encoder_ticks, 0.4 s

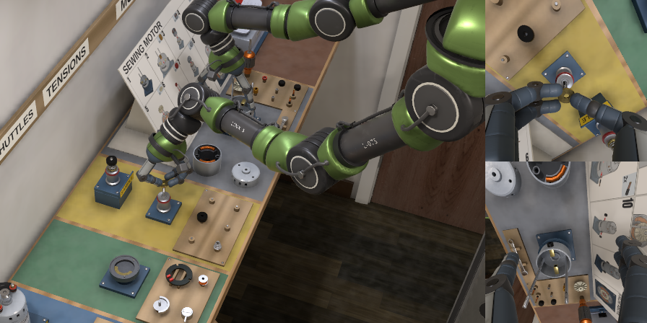R joints 2 47 29 -1 -116 -2, 637 -242 128, 0 0 -100, 100 0 0, 126, tips 0 -75 146, 12 74 147, -12 74 147. L joints -23 30 54 -43 -73 -99, 648 70 93, 3 5 -100, 66 75 6, 9, tips 0 13 129, 12 -13 130, -12 -13 131. Torso joints 816. Camera 64 1217 1441, 23 -67 -70, -92 -39 7
2070,2588,2373,2033,729,2025,126,0,-75,146,12,74,147,-12,74,147,1789,2384,2662,1558,1221,922,9,0,13,129,12,-13,130,-12,-13,131,816

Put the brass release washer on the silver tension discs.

2070,2588,2373,2033,729,2025,126,0,-75,146,12,74,147,-12,74,147,1789,2388,2641,1554,1232,933,0,0,7,126,12,-9,129,-12,-9,129,816
